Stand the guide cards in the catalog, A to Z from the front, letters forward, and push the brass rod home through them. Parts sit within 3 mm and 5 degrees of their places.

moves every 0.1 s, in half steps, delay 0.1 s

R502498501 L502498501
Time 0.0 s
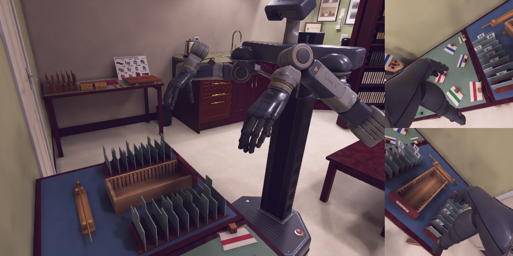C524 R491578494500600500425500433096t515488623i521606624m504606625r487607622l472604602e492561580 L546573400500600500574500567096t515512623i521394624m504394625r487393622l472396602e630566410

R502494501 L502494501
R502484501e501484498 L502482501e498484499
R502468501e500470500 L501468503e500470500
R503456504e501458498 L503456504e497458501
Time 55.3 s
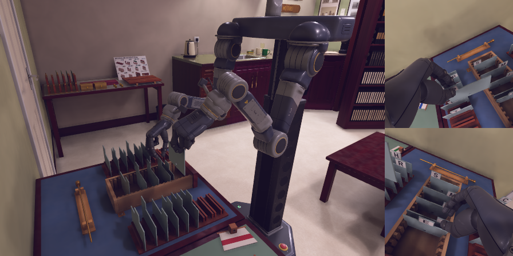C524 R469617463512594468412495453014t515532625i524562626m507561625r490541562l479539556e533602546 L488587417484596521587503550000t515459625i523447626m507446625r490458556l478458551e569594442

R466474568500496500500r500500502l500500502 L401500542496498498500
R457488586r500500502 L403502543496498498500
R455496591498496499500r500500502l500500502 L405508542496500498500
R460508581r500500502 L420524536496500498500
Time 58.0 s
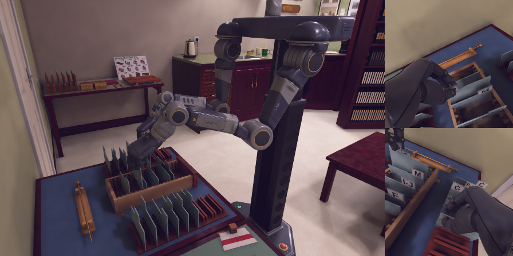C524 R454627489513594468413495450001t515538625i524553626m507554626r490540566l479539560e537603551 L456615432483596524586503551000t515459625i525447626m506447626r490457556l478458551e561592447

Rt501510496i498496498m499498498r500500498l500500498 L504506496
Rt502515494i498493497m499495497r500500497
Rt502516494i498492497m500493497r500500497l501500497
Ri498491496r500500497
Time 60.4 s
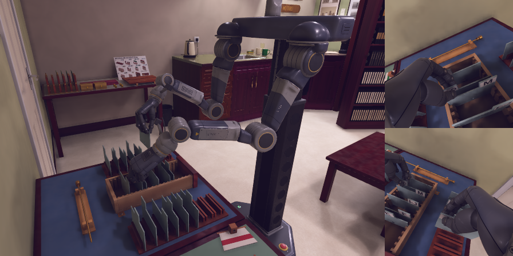C524 R456602485514593467413496451000t515540624i523553626m507554625r490543556l478542551e527601546 L456627431482595525586502551007t515464625i525442626m506442626r490457556l478458551e563593448

R547464463496502498500 L504466502r500502506l500501503
R559478458497502496500 L505454498499500502500l500501502
R564488456497502496500 L514448494501500503500l500500502
R565496454 L538458481r500500502
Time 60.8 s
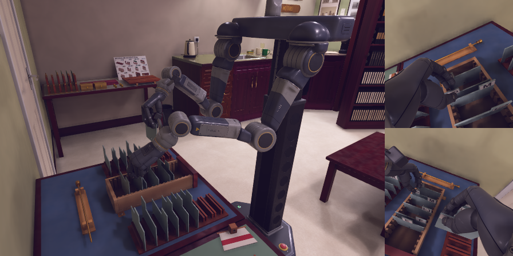C524 R467596477516592465412497452000t515540624i523553626m507554625r490543556l478542551e528601545 L457619431481595525586503551015t515468625i524438626m506438626r490460562l478460555e563593448

R565498454499500497500 L564474469r500500502l501500502
R565500454497502496500 L582488460501502503500i500501499r500500502
R565502454 L591496456r500500502l500500502
R563510458497500496500 L592498454l500500502
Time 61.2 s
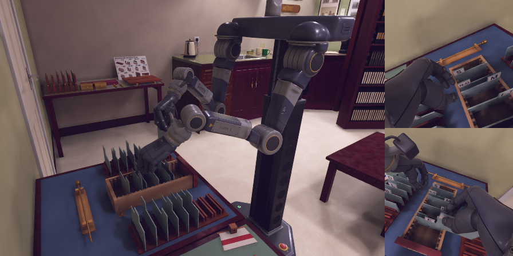C524 R482596466517591463411498454000t515540624i523553626m507554625r490543556l478542551e532602545 L471614424480595526586505551014t515468625i524439625m506438626r490460565l479460557e574598449

R558518460497500496500 L591498456502500501500r500500501
R546528465 L591500456502502501500
R534538472498502499500 L588502457502502501500
R522548478 L571510466
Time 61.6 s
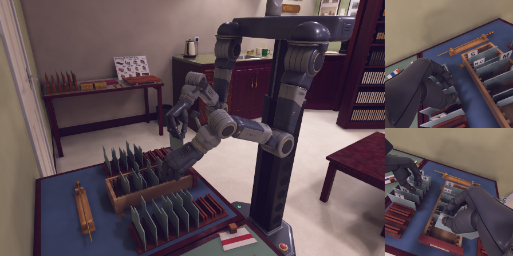C524 R493601458518591462411499454000t515540624i523553626m507554625r490543556l478542551e536602547 L492614414479594527586505550014t515468625i524439625m506438626r490460566l478460559e584601452

R515552483 L549522478
R508544493 L527538487500500500500
R503532499 L510550494
R502522501 L503546499
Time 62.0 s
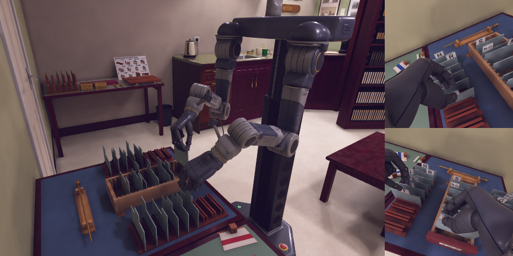C524 R496612454518590461411499455000t515540624i523553626m507554625r490543556l478542551e539603550 L501622409479594527586505550014t515468625i524439625m506438626r490460566l478460559e589602456

R501514503 L499534502
R500508504 L499518502
hold
hold
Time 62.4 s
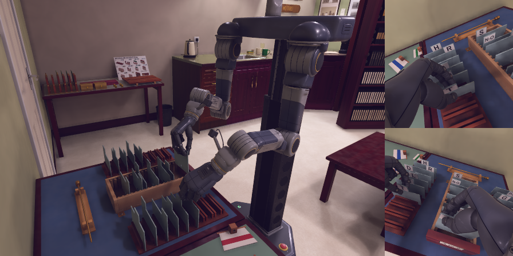C524 R496614455519590461411499455000t515540624i523553626m507554625r490543556l478542551e540603551 L501627409479594527586505550014t515468625i524439625m506438626r490460566l478460559e590603457

hold
hold
hold
R502498501 L501498503
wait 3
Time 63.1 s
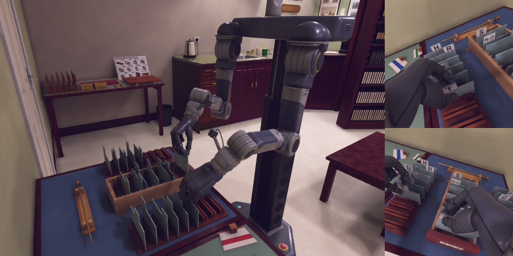C524 R496614455518590461411499455000t515540624i523553626m507554625r490543556l478542551e540603551 L501627409479594527586505550014t515468625i524439625m506438626r490460566l478460559e590603457

R498498504503500504500 Lt500493499i500504500m500506499
R498500504504500504500
R503504499508500506500 L499498502i500504501m500506500
R505508494510500507500 Lt500496500i500504500m500505500
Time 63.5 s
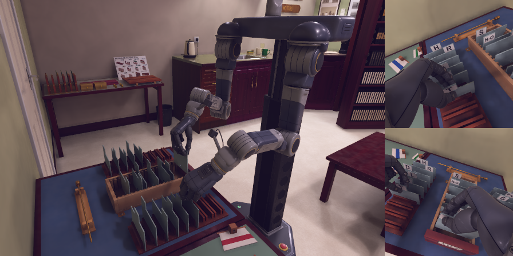C524 R495614455516592464411498455000t515540624i523553626m507554625r490543556l478542551e539603550 L501627409479594527586505550004t515462624i524443625m506443625r490460566l478460559e590603457

R506510492507500504500 Li500505500m500505500
R505510494504500502500 Lt500501500m500501500
R504506497 Lt501495498i499503499m500503498r500500499
Lt501488495i499504498m500505497r500500497l501500498
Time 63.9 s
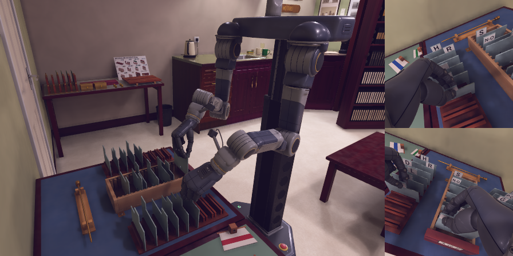C524 R496617453514594468411498454000t515540624i523553626m507554625r490543556l478542551e538603549 L501626409479594527586505550001t515462625i524446626m506446626r490460566l478460559e590603456

Lt502484494i498505497m500506496
Lr500500497l501500497
L502498501i498507498m499507497r500500497
Lt501487495i499507498l500500498
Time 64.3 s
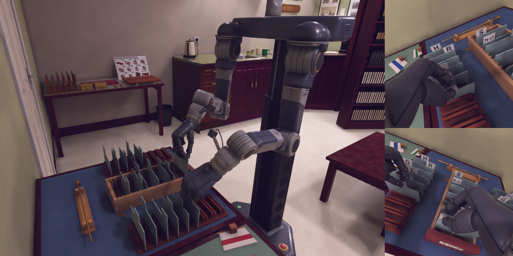C524 R496617453514594468411497454000t515540624i523553626m507554625r490543556l478542551e538603549 L501627409479594527586505550000t515459623i523446625m507446625r490460562l479460556e590603456

Lr500500497l500500498
R501506503 L500496500i499507497l500500498
R501520503t503515494 L500492500r500499497l500499498
R501532503 L499482502
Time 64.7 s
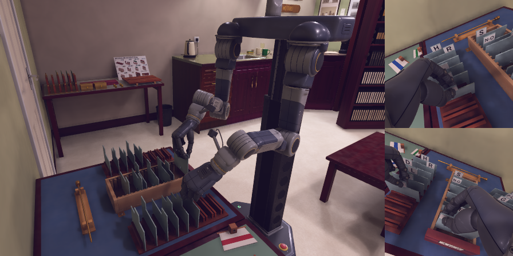C524 R496618453514594468411497454000t515540624i523553626m507554625r490543556l478542551e539603550 L500626409479594527586505550000t515460624i524447625m506446625r490460559l479460554e589602456

R501538503 L501466503r500499498l500499498
R501534503 L501456503
R501526503 L502454501
R501516503 L502462501r500499499l500499499
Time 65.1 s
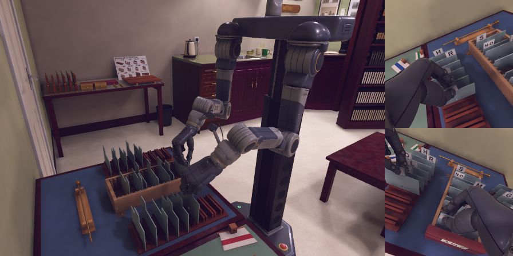C524 R496626453514594468411497454000t516540624i523553626m507554625r490543556l478542551e541603552 L500618409479594527586505550000t515460624i524447625m506446625r490459557l478459552e587602454

L502480501
hold
Lr499498499
hold
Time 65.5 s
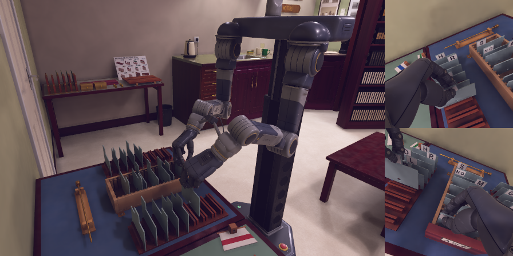C524 R496627453514594468411497454000t516540624i523553626m507554625r490543556l478542551e541603553 L500615409479594527586505550000t515460624i524447625m506446625r490457556l478458551e587602453

Rt502509497i499494498m499496498 L499492502
Rt500502500i500499500m500499500 L498480504
Rt500499500i500501500m500501500 L498464508
Rt500498500i500503500m500503500 L496452512498500499500
Rt500497499i500504499m500504499 L496444512
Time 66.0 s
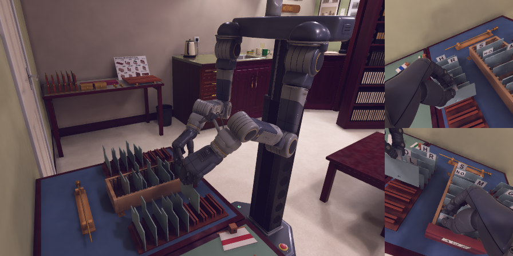C524 R496627453514594468411497454001t515538625i524554626m507555625r490543556l478542551e541603552 L500610409479594527586505550000t515460624i524447625m506446625r490457556l478458551e584601451

Rt500494500i499508500m500506500r500499501l500499501 L496440512498500499500
R501490503t500495500i500506500r500499502 L494442513498500499500
R501474503r500498506l501498505 L487444513498500499500
R499460502r500499504l501499504 L471450517498500499500
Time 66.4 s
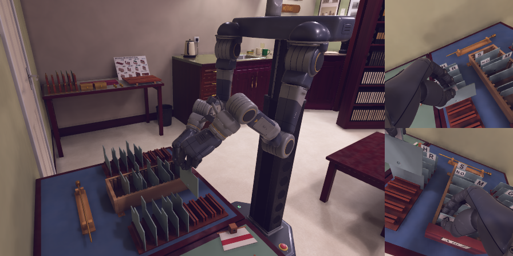C524 R496625454514594468411497454013t515533624i523561626m507561625r490542557l478541552e540603552 L498597412479594525586506550000t515460624i524447625m506446625r490457556l478458551e578599447

R493450505r500499507l501499506 L453458523497500501500
R476450517501498503500 L433468527496500500500
R448464537r500499504l501499503 L416480530496500498500
R428482551500498500500m499500500l500500502 L405490533496500498500
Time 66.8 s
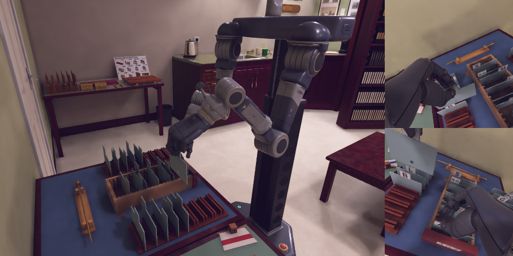C524 R492615456513594468411496454014t515532624i524561626m507561625r490541565l479539558e538603550 L486589416480595523586506550000t515460624i524447625m506446625r490457556l478458551e568594442

R415492558498496499500l500500501 L401496533
R409496562499496502500 L401498533497498501500
R409498562 L403498532496498500500
R409498562499498502500 L403500532496500500500
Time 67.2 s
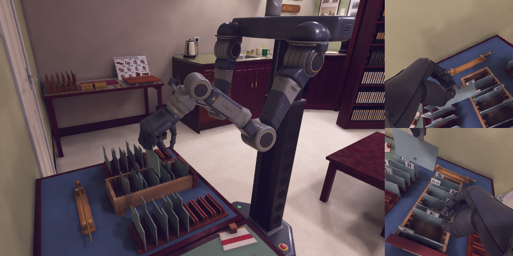C524 R472614469513594468412496452014t515532624i524561626m506561625r490540566l479539559e536603549 L464588423481596521586506551000t515459624i524447625m506446625r490457556l478458551e555586442

R409498562 L404506531495500502500
R415502558499498502500 L412518530
R431510548 L431534526
R449522535 L454554520499498502500
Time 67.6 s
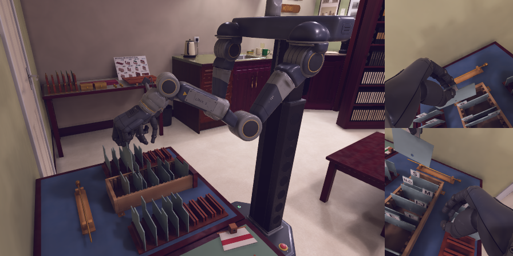C524 R453614481513594468413495450014t515532624i524561626m506561625r490540566l479539559e529601547 L443591429481597519586507550000t515459624i524447625m506446625r490457556l478458551e545578444

R473540518 L478576513
R490550506502500501500 L492584512
R500546500 L498572508
R503532499 L499552506
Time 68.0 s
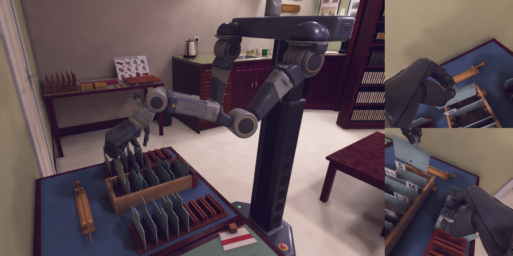C524 R447625485513594468413495450014t515532624i524561626m506561625r490540566l479539559e529601547 L437609433481597518586507551000t515459624i524447625m506446625r490457556l478458551e546580446

R503516499 L499536506
L499520506
L501508503
hold
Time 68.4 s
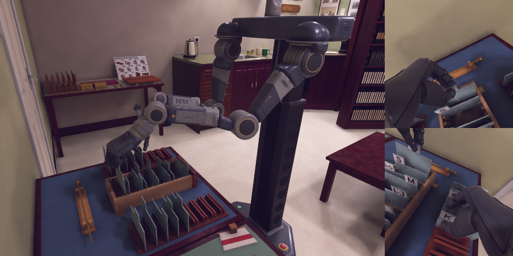C524 R447627485513594468413495450014t515532624i524561626m506561625r490540566l479539559e530602548 L437614434481596518586508551000t515459624i524447625m506446625r490457556l478458551e547581447

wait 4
L504498500
hold
hold
hold
Rt500505500i500494500m500495500 L501500503502500501500
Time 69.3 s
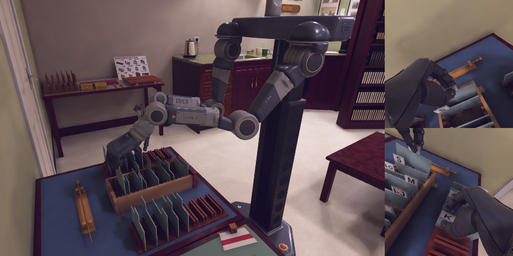C524 R447627485513594468413495450014t515532624i524561626m506561625r490540566l479539559e530602548 L437614434481596518586508551000t515459624i524447625m506446625r490457556l478458551e547581447

L501500503505500503500
Rt500505500i500494500m500495500 L503502499507500504500
R500498500t500505500i500494500m500495500 L506504492509500504500e508504488
Rt500504500i500495500m500495500 L507506490508500506500
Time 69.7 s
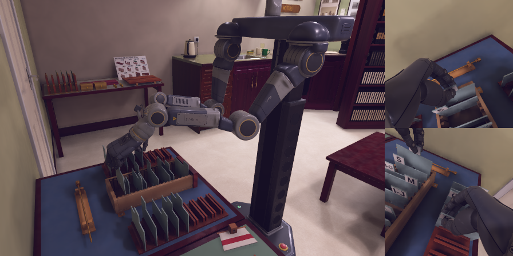C524 R447627485513594468413495450002t515538625i524555626m506555626r490540566l479539559e530602548 L437615434479595523586507551000t515459624i524447625m506446625r490457556l478458551e548582446

Rt500502500m500497500 L506506492504500504500
Rt500506497i499496498m500498498 L506504496
Rt501513495i498494497m500496497r500500497l500500497
Rt502517493i498493496m500494496l501500497 L502498501
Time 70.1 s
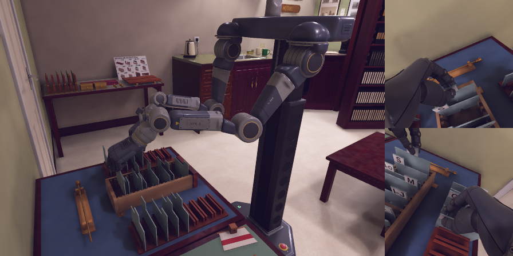C524 R447627485513594468413495450000t515539624i524553626m506553625r490540565l479539559e529602548 L438617432477594525585507551000t515459624i524447625m506446625r490457556l478458551e549583446

Ri498492497r500500497
Rr500500497l501501498 L502500501
R501492498l500500498 L502514501
R501484498r500500497l500500498 L502528501i499506498m499508496
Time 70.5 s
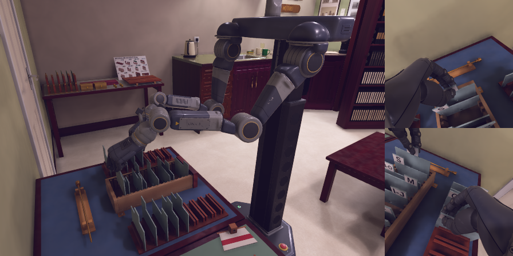C524 R446626485513594468413495450000t516540624i525553626m507553625r490540561l479540555e529602547 L438619432477594525585508551000t515459624i524447625m506446625r490457556l478458551e549583446

R500470500r500500497l500500498 L504536502
R502458501 L504536502
R502454501r500501498l500501498 L502528501
R502458501e482494500 L503518499
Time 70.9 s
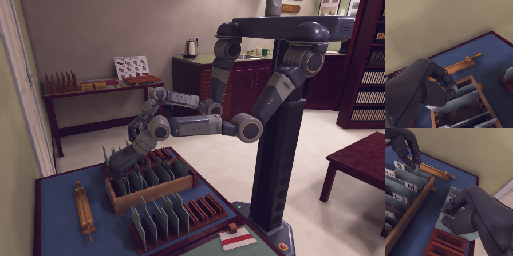C524 R446618485513594468413495450000t516540624i524553626m507553625r490540558l479540553e527601546 L438626433477594525585507551000t515459624i524446625m506447625r490457556l478458551e550584446

R502474501 L503508499
R502490501r499501499l500501499
hold
hold
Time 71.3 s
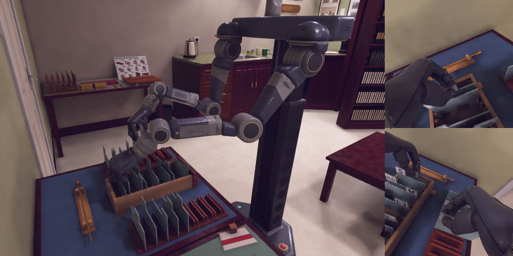C524 R446615485513594468413495450000t516540624i524553626m507553625r490541557l478542552e525600547 L438627433477594525585508551000t515459624i524446625m506447625r490457556l478458551e550584446

Rt502514495r500501499
hold
R503494499 Lt500494498i499503499m500504498
R504488497 Lt499500500i500501500m500501500
R504476496 Lt500501500i500498500m500498500
R506462492497500501500 Lt500502500i500497500m500497500
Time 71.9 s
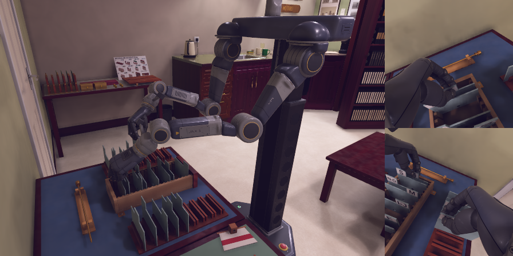C524 R447612484513594468413495450000t516540624i524552626m507553625r490542556l478542551e525600546 L438627433477594525585508551001t515461624i524445626m506445625r490457556l478458551e550584446

R507454490 L502498501t500503500i500496500m500496500
R508452488498502499500 L502496501t500506500i500494500m500494500r500501502l500501501
R511452483496502498500 L502486501t500504500r501504504l501502505
R514456476496502498500 L502474501t500503500r500501505l500501503
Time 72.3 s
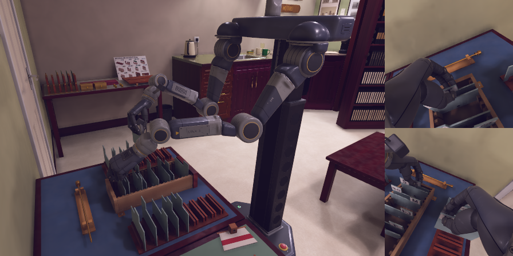C524 R448602481513593466413494451000t516540624i524552626m507553625r490542556l478542551e521599544 L438626433477594525585507551011t515466624i524440625m506440625r490459558l478459553e550584446

R519464467 L505460498r500501503l501501505
R521470453498502499500 L511448496501500498500m501500500r500499504l501501504
R525478441496502498500 L529452487
R528486436496502498500 L553464475r500499503l500501502
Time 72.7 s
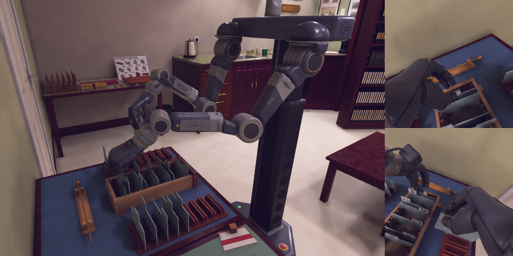C524 R452596471514592464412495453000t516540624i524552626m507553625r490542556l478542551e518597540 L440616431477594525585507552013t515467624i524439626m506439625r490459563l479461558e551584445

R528494434496502498500 L574482463502502501500r500500502l500500502
R529498432496502500500 L588492457
R529500432 L595498453501502498500r500501501
R528502434498502499500 L594498455r500501501
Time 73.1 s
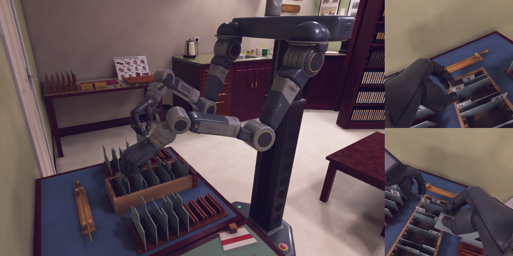C524 R459595456514591462411494454000t516540624i524552626m507553625r490542556l478542551e518596535 L459614422477594526586507551013t515467624i524439626m507439625r490459565l478461560e564593445

R525508436496502498500 L592500454
R524516443496502500500 L593500452
R521528453 L594500455503502499500
R520536461498500499500 L593500457
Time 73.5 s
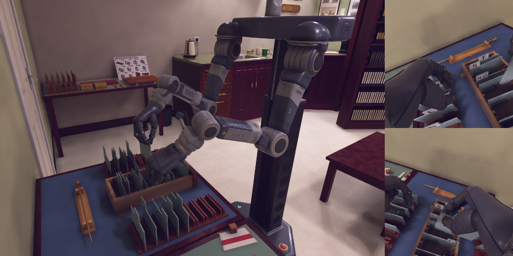C524 R464600441514590460411494455000t516540624i524552626m507553625r490542556l478542551e519595531 L482614411478594527586506550013t515467624i524439626m507439625r490460566l478461560e576598446

R514544471t503515495i497491496r500501499 L580506461
R511548483 L559514471
R506544492 L537528480
R504534497 L518544491
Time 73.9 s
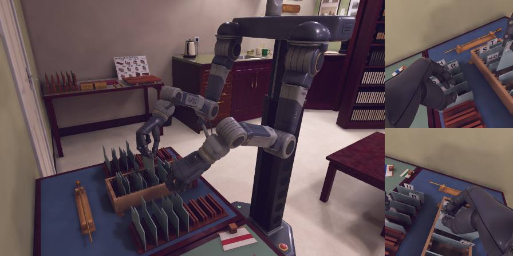C524 R466610437515590460411494455000t516540624i524553626m507553625r490543556l478542551e521596532 L493619404478594527586506550013t515467624i524439626m507439625r490460566l478461560e583600449

R500522500 L505550498
R501516503 L502542501
R500510504 L500526500
hold
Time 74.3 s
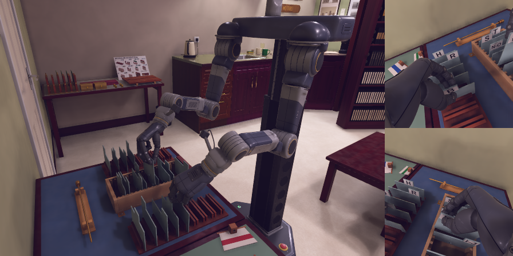C524 R466614437515590459411494455000t516540624i524553626m507553625r490543556l478542551e522597533 L493626404478594527586506550013t515467624i524439626m507439625r490460566l478461560e585601451

L501500503
hold
hold
hold
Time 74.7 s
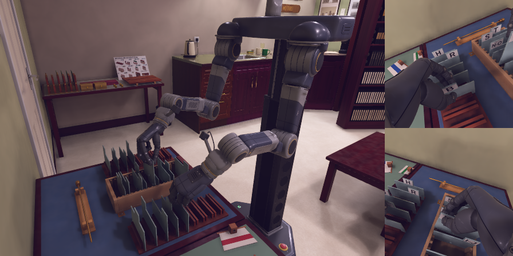C524 R466614437515590459411494455000t516540624i524553626m507553625r490543556l478542551e522597533 L493627404478594527586506550013t515467624i524439626m507439625r490460566l478461560e585601451

hold
L500500504
hold
L501498503
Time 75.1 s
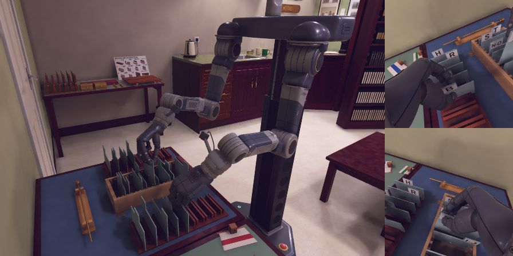C524 R466614437515590459411494455000t516540624i524553626m507553625r490543556l478542551e522597533 L493627405478594527586505550013t515467624i524439626m507439625r490460566l478461560e585601451

hold
hold
R501500503504500502500 Lt500497501i500505500m500505500
R498500504506502505500
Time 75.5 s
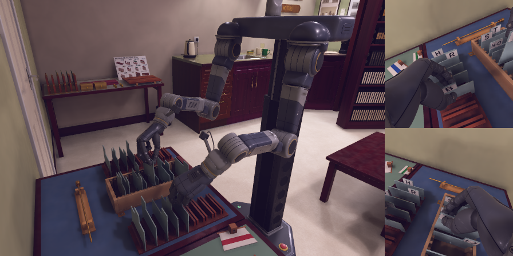C524 R466614438514591460411494455000t516540624i524553626m507553625r490543556l478542551e522596533 L493627405478594527586505550012t515467624i524440626m507440626r490460566l478461560e585601451

R502504501508502506500 L499498502t500496500i500506500m500506500
R507508495511500505500 Lt500494500i500506500m500506500
R506510492509500504500 Lt500494500i500506500m500506500
R505510494 Lt500495500m500502500
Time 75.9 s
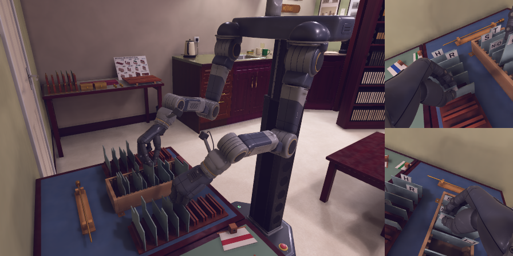C524 R466616436510594467411493455000t516540624i524553626m507553625r490543556l478542551e521596531 L493626404478594527586506550000t515462625i525447626m507447626r490460566l478461560e585601451

R504506497502500501500 Lt500495498i499503499m499503498
L502500501t501489495i498505497m499505496r500500498l501500498
Lt502484493i497507496m499508495r500500497
Lt502484494i498507497r500500497l501500497
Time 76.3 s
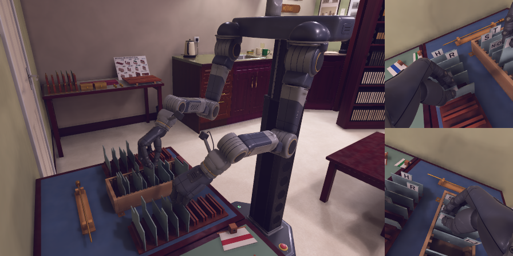C524 R466617436510594467411494455000t516540624i524553626m507553625r490543556l478542551e521596531 L493627404478594527586505550000t515461624i524447625m506447625r490460564l479461558e584601451

R502500501 Lr500500497
R502514501 L499492502i498508497r500500497l501500497
R501528503 L499484502r500500497
R501536503 L499470502
